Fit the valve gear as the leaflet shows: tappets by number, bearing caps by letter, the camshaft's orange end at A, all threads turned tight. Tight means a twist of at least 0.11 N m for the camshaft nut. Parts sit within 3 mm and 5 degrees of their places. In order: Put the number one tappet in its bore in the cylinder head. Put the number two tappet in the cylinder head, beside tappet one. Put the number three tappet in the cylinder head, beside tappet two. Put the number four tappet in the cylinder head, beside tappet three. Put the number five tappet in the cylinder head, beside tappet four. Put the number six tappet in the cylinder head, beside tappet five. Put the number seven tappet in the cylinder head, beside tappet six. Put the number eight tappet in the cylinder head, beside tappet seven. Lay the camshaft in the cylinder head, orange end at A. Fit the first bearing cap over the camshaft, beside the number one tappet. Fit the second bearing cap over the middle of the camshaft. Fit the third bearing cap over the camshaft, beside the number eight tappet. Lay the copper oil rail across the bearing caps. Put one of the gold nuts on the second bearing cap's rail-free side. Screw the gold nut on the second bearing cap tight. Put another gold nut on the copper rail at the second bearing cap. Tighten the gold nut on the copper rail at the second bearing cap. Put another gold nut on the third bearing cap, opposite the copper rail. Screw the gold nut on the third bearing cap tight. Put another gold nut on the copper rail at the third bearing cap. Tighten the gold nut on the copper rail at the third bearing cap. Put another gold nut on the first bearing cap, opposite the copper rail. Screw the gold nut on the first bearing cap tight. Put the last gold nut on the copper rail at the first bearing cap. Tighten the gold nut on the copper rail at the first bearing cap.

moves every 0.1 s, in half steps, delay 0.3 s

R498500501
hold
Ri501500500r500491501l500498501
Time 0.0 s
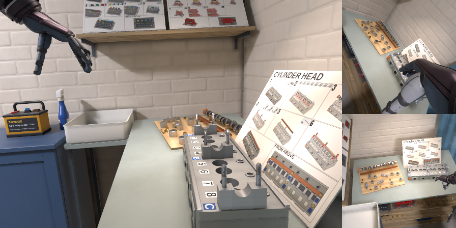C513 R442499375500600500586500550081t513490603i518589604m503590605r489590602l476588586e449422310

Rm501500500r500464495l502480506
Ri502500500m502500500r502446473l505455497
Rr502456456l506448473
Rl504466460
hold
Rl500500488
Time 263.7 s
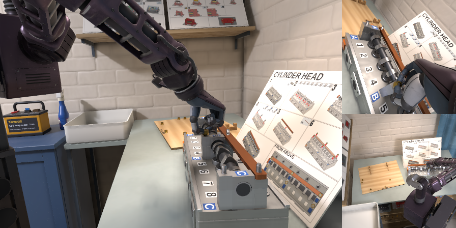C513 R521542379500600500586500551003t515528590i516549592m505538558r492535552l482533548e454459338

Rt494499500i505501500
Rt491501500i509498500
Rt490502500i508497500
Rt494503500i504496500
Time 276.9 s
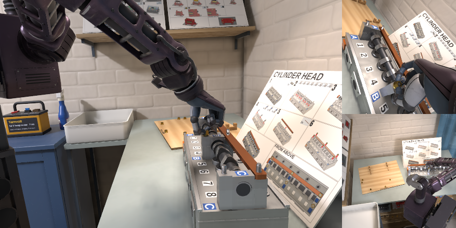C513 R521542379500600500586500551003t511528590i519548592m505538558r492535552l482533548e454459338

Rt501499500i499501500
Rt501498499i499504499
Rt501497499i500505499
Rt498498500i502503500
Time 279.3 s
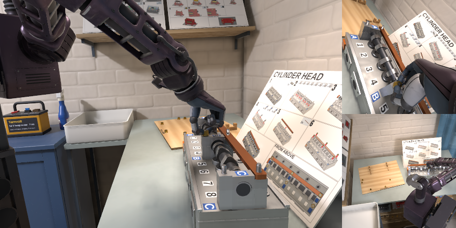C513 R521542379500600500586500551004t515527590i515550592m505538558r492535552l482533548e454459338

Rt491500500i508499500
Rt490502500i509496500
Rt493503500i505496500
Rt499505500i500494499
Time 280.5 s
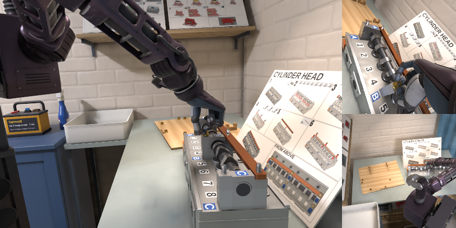C513 R521542379500600500586500551001t508529590i522547592m505538558r492535552l482533548e454459338

Rt507506497i497494497
hold
Ri499494497
Rt501499499i499502499
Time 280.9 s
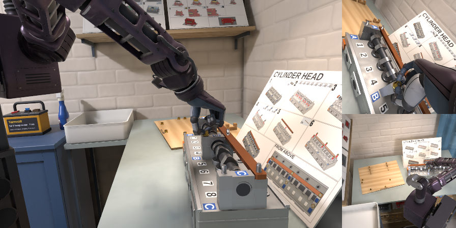C513 R521542379500600500586500551003t512528590i518549592m505538558r492535552l482533548e454459338

Rt501497499i499505499
hold
Rt497498500i502503500
Rt493500500i507500500
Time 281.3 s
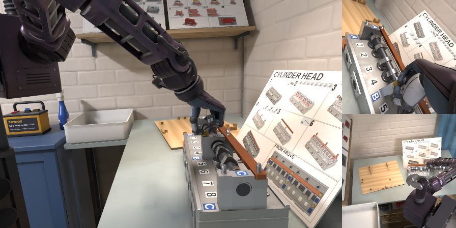C513 R521542379500600500586500551004t515527590i515550592m505538558r492535552l482533548e454459338

Rt490501500i510497500
Rt492502500i507496500
Rt496504500i502495499
Rt502507499i497493498
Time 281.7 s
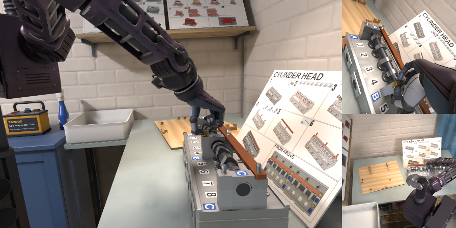C513 R521542379500600500586500551008t511525589i520554591m505538558r492535552l482533548e454459338

Rt505508499i495492498
Rt506506499
hold
Rt506505498i497495497
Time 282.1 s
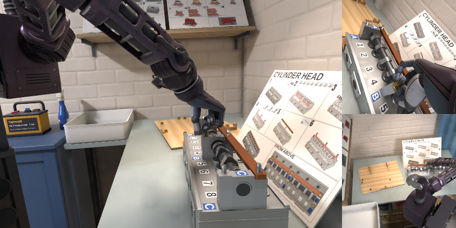C513 R521542379500600500586500551000t506529589i523547590m505538558r492535552l482533548e454459338

Rt506505497
Rt507505497i496495497
Rt507505497
Rt507506497i496495497
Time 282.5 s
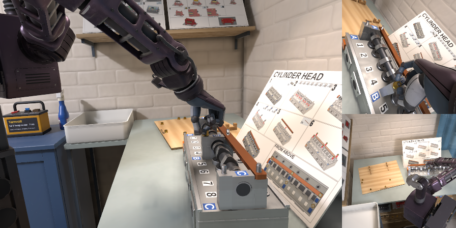C513 R521542379500600500586500551001t508529590i521548592m505538558r492535552l482533548e454459338

hold
hold
Rt502499499i499500499
Rt501498499i499503499
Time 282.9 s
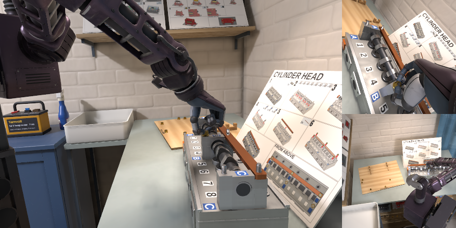C513 R521542379500600500586500551003t514528590i517549592m505538558r492535552l482533548e454459338

Rt501497500i499505500
Rt499498500i502504500
Rt494499500i505501500
Rt491501500i509498500
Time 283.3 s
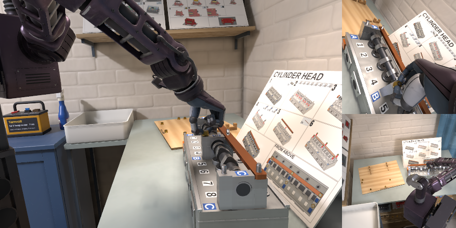C513 R521542379500600500586500551006t516526589i515551591m505538558r492535552l482533548e454459338

Rt490502500i508496500
Rt495503500i504496500
Rt500505499i499494498
Rt505508499i496492498
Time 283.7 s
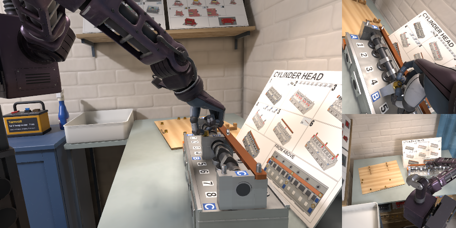C513 R521542379500600500586500551007t509525590i522553592m505538558r492535552l482533548e454459338

Rt505508498i495492497
Rt506505499i497495498
Ri496495497
Rt507505498
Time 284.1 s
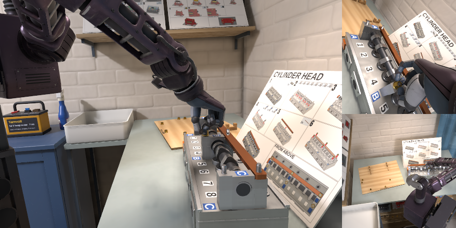C513 R521542379500600500586500551000t507529590i523547591m505538558r492535552l482533548e454459338

Rt507505497i496495497
Rt507505497
Ri497495497
Rt506506497i497494497
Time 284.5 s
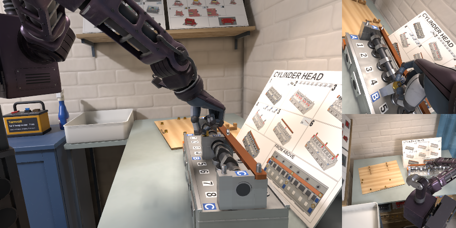C513 R521542379500600500586500551002t509528591i521548592m505538558r492535552l482533548e454459338

hold
Ri499494497
Rt501498499i499502499
Rt501497499i499505499
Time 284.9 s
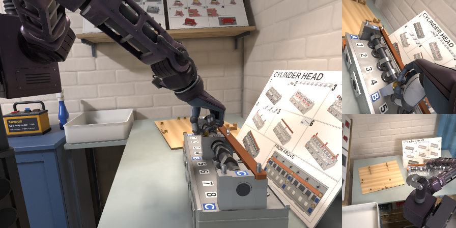C513 R521542379500600500586500551003t514528590i516549592m505538558r492535552l482533548e454459338

Rt500497500i500505500
Rt496498500i504503500
R500500503t492500500i508499500
Rt490502500i509497500
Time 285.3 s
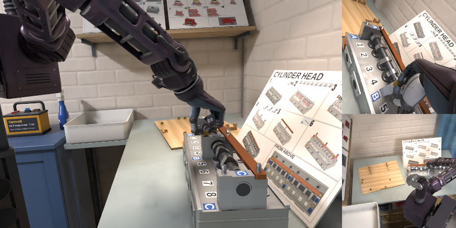C513 R521542379500600500586500551007t516526589i515552591m505538558r492535552l482533548e454459338

Rt493503500i506496500
Rt498505500i501495499
Rt503507499i497492498
Rt505508498i495491497
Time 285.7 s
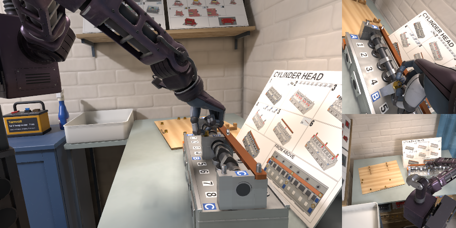C513 R521542379500600500586500551007t507526590i523552591m505538558r492535552l482533548e454460338

Rt506505499i496494498
hold
Rt506505498
Rt506505497i496495497
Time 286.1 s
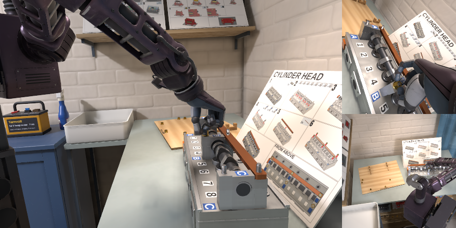C513 R521542379500600500586500551000t507530590i523547591m505538558r492535552l482533548e454460338

Rt507505497
Ri496495497
Rt506506497
Rt505506497
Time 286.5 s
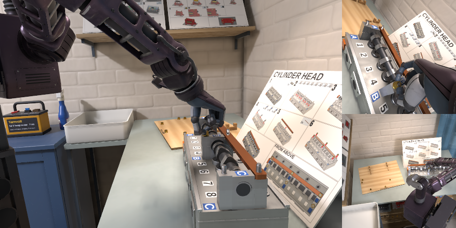C513 R521542379500600500586500551002t509528591i520548592m505538558r492535552l482533548e454459338

Ri499494497
Rt502499499i498501499
Rt502498499i498504499
Rt501497499i498505499
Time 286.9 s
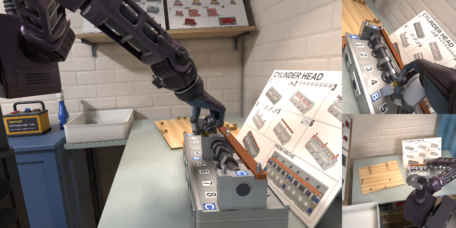C513 R521542379500600500586500551003t514528590i517549592m505538558r492535552l482533548e454460338

Rt498498500i502503500
Rt493499500i506501500
Rt490501500i509498500
Rt491502500i508497500
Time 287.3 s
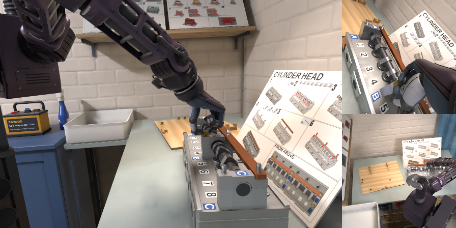C513 R521542379500600500586500551007t516525589i515553591m505538558r492535552l482533548e454460338

Rt496504500i503495500
Rt501506500i498493499
Rt505508498i495491497
Rt506506499
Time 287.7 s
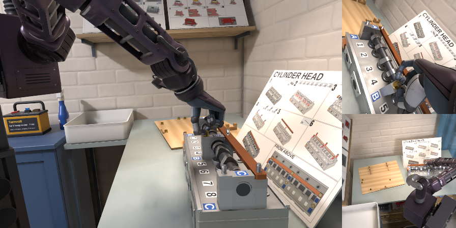C513 R521542379500600500586500551006t506526589i524551591m505538558r492535552l482533548e454460338

hold
Rt506505498
Rt506505498i496495497
Rt507505497
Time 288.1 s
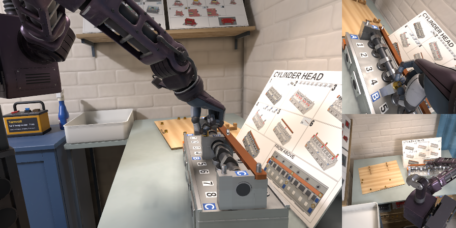C513 R521542379500600500586500551000t507529590i523547591m505538558r492535552l482533548e454460338

Rt507505497i495495497
Rt507506497
Rt506506497
Rt505506497i499494497
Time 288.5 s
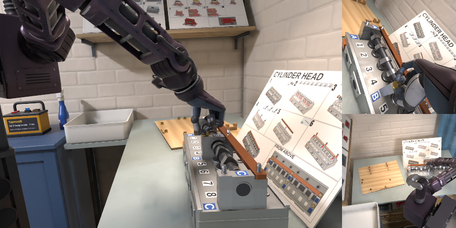C513 R521542379500600500586500551002t510528591i520548592m505538558r492535552l482533548e454459338

Rt502500499i498500499
Rt501498499i498503499
Rt501497499i499505499
R498500504t500498500i501504500
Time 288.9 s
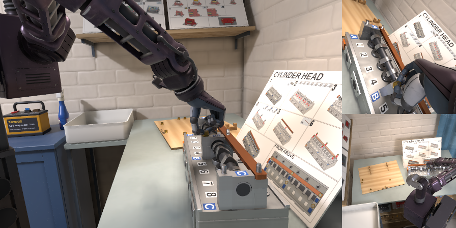C513 R521542379500600500586500551003t515528590i516549592m505538558r492535552l482533548e454460338

Rt495499500i504502500
Rt491500500i508498500
Rt490501500i509496500
Rt493503500i505496500
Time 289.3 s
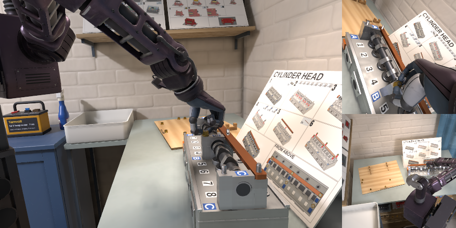C513 R521542379500600500586500551008t516525589i516554591m505538558r492535552l482533548e454460338

Rt499505500i500494499
Rt504508499i496493498
Rt506508498i495492497
Rt506505499
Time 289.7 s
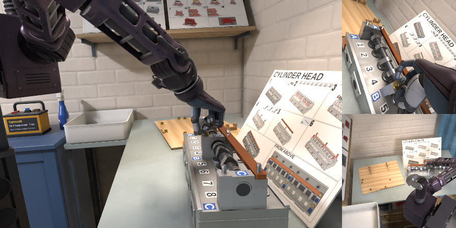C513 R521542379500600500586500551005t505527590i524550591m505538558r492535552l482533548e454460338

Rt506505498
Ri497495497
Rt506505497
Rt506505497i496495497
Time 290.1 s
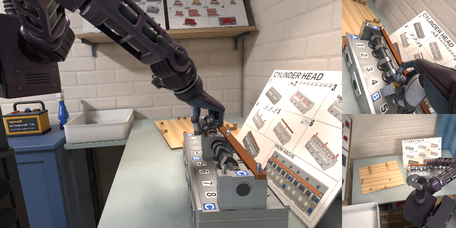C513 R520542379500600500586500551001t507529590i522547592m505538558r492535552l482533548e454460338

Rt507506497
Ri496494497
Rt505506497i498494497
hold
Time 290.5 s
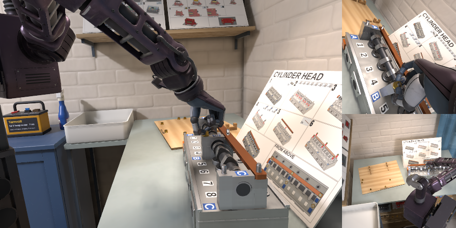C513 R521542379500600500586500551003t511528590i519549592m505538558r492535552l482533548e454460338

Rt501499499i499502499
Rt501497499i499505499
hold
Rt497498500i503503500
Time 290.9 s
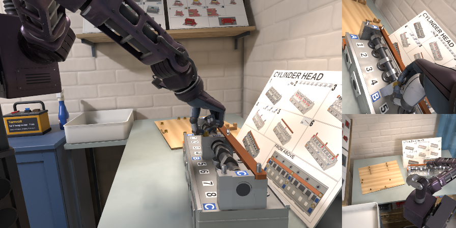C513 R521542379500600500586500551003t515527590i515549592m505538558r492535552l482533548e454460338

Rt493500500i507500500
Rt490501500i510497500
Rt492503500i507496500
Rt496504500i502495499
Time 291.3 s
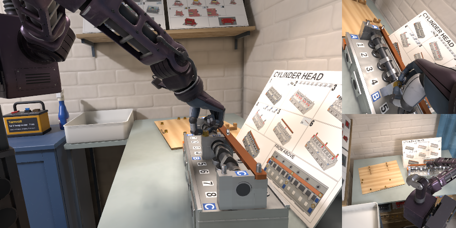C513 R521542379500600500586500551009t515525589i516554591m505538558r492535552l482533548e454460338

Rt502507499i497493498
Rt505508499i495492498
Rt506506499
hold
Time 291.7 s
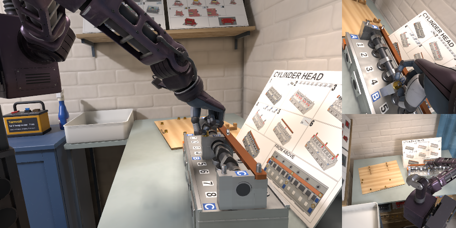C513 R521542379500600500586500551003t506528589i524549591m505538558r492535552l482533548e454460338

Rt506505498i497495497
Rt506505497i496495497
Rt507505497
Rt507505497i496495497
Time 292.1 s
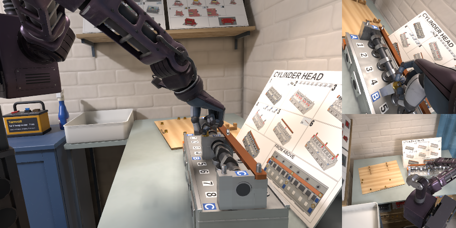C513 R521542379500600500586500551001t507529590i522547592m505538558r492535552l482533548e454459338

Rt506506497
Rt505506497
Rt504506497i499494497
Rt502499499i499500499
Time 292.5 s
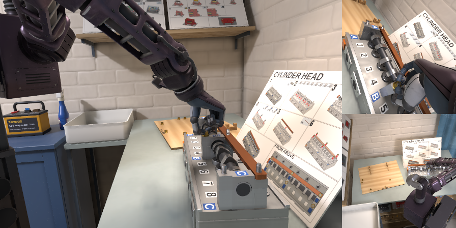C513 R521542379500600500586500551003t512528590i518549592m505538558r492535552l482533548e454460338

Rt502498499i499503499
Rt501497499i499505499
Rt499498500i501504500
Rt494499500i505501500
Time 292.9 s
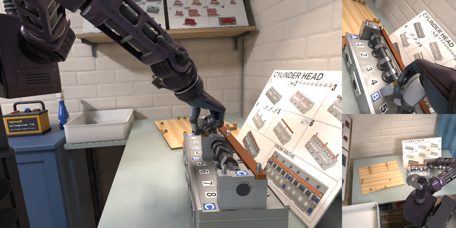C513 R521542379500600500586500551004t515527590i515550592m505538558r492535552l482533548e454460338

Rt491501500i509498500
Rt490502500i508497500
Rt494503500i504496500
Rt500505500i499494499
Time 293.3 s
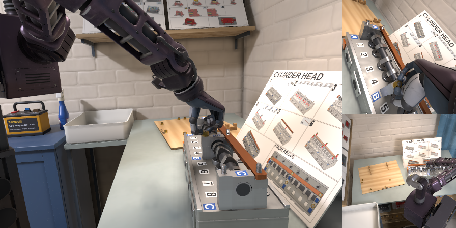C513 R521542379500600500586500551008t513525589i518554591m505538558r492535552l482533548e454460338

Rt505508499i496492498
Rt506508498i496492497
Rt506505499i497495498
hold
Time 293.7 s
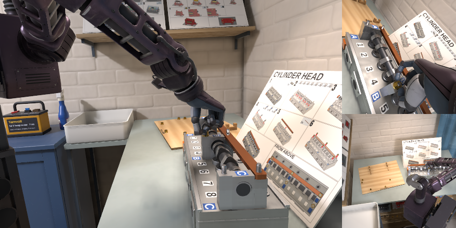C513 R521542379500600500586500551002t506529589i523548591m505538558r492535552l482533548e454460338

Rt506505498i496495497
R500502503t506505497i496495497
Rt507505497i496495497
Ri496495497
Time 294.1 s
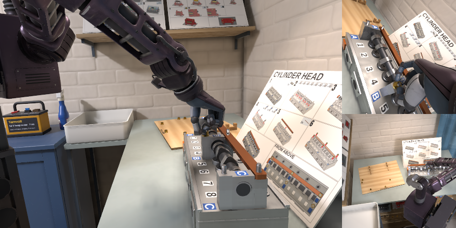C513 R520542379500600500586500551001t508529590i522547592m505538558r492535552l482533548e454460338

Rt507506497
hold
hold
Rt502499499i498502499
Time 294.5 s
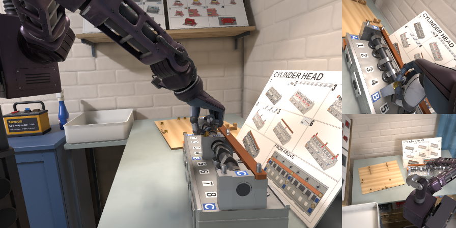C513 R520542379500600500586500551003t511528590i518549592m505538558r492535552l482533548e454460338

Rt501497499i498504499
Ri499504499
Rt496498500i503502500
Rt492500500i508499500
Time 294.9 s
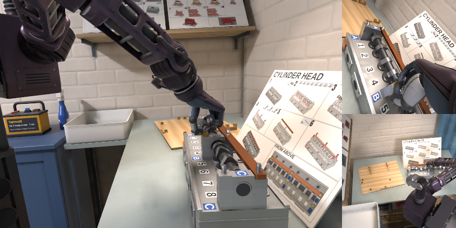C513 R520542379500600500586500551005t515527590i516550592m505538558r492535552l482533548e454460338

Rt490502500i510497500
Rt492503500i506496500
Rt498505500i501495499
Rt503507499i496493498
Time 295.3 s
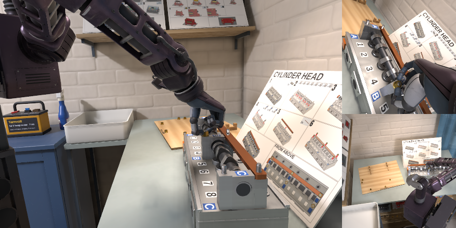C513 R521542379500600500586500551008t510525589i520553591m505538558r492535552l482533548e454460338

Rt506508498i495492497
Rt506505499i496494498
Ri497495498
Rt506504498
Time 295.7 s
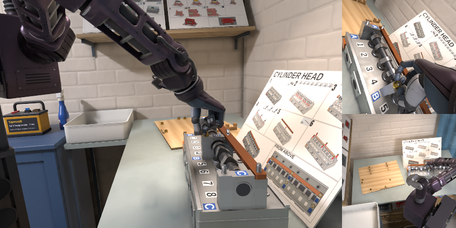C513 R521542379500600500586500551000t507530589i523547591m505538558r492535552l482533548e454460338

Ri497495497
Rt506504498i496495497
Rt507505497
Ri496495497
Rt507506497
hold
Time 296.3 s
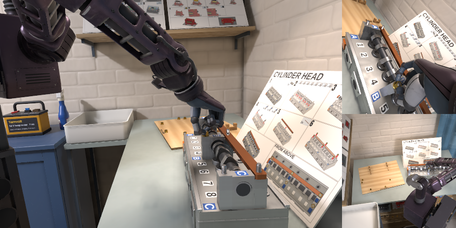C513 R521542379500600500586500551002t509529590i520548592m505538558r492535552l482533548e454460338

Rt504499500i499500499
Rt504498499i499503499
Rt503497499i499504499
Rt499498499i502503499
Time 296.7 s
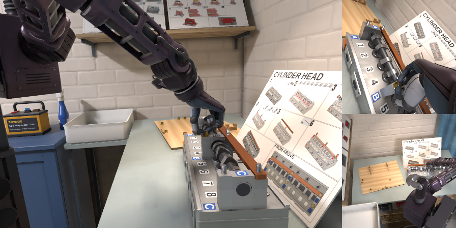C513 R521542379500600500586500551004t512527590i515550592m505538558r492535552l482533548e455460338

Rt494500500i506501500
Rt490501500i509498500
Rt491502500i508497500
Rt496504500i504495500
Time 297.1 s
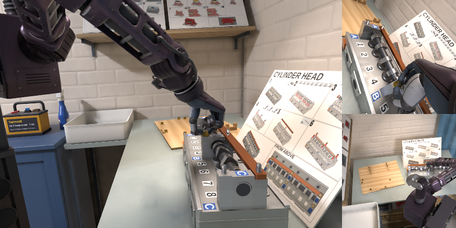C513 R521542379500600500586500551008t515524589i515553591m505538558r492535552l482533548e454460338

Rt502506500i499493499
Rt505508499i495491498
Rt506506499
hold
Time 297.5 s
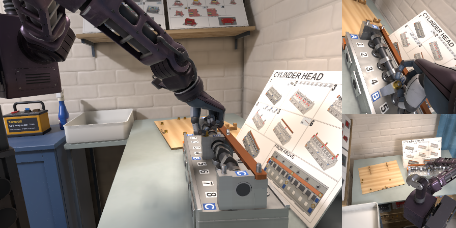C513 R521542379500600500586500551005t505526589i525551591m505538558r492535552l482533548e454460338

Ri497495497
Rt505505498
Ri497495496
Ri496495496
Rt505505497
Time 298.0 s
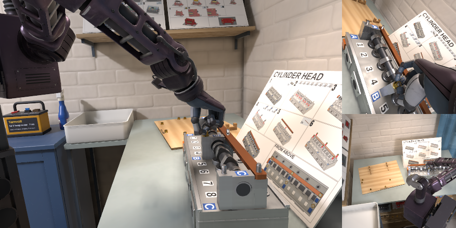C513 R521542379500600500586500551000t509529590i522547592m505538558r492535552l482533548e454460338

Ri497495497
Rt506505497
Rt502499499i499500499
Rt501498499i500503499
Rt500497499i501505499
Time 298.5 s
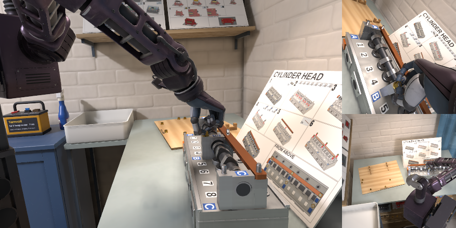C513 R521542379500600500586500551002t510528590i519548592m505538558r492535552l482533548e454460338

Rt499498500i502503500
Rt497499500i504501500
Rt495500500i505498500
Rt494501500
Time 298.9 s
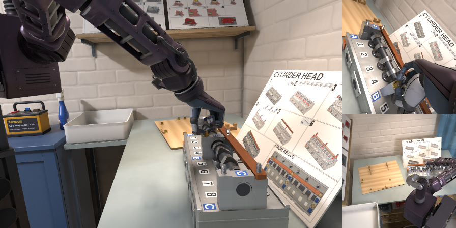C513 R521542379500600500586500551006t511526589i519552591m505538558r492535552l482533548e454460338

Rt497502500i502497500
Rt501505500i499495499
Rt505508499i496493498
Rt506508498i495492497
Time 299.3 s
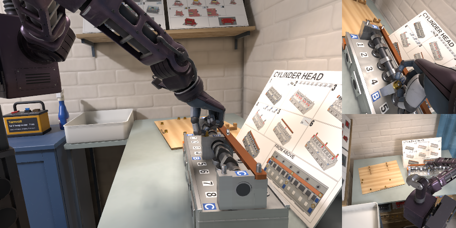C513 R521542379500600500586500551006t505526589i524551591m505538558r492535552l482533548e454460338

Rt505505499i496494498
Ri497495498
hold
Rt504505498
Ri497495497
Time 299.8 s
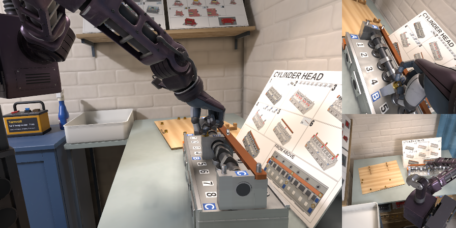C513 R521542379500600500586500551000t508530590i522547591m505538558r492535552l482533548e454460338

Rt504505498
hold
Rt505505498
hold
Rt500498499i501501499
Rt498497499i503503499
hold
Rt497498500i502502500
Ri502501500
Rt497500500
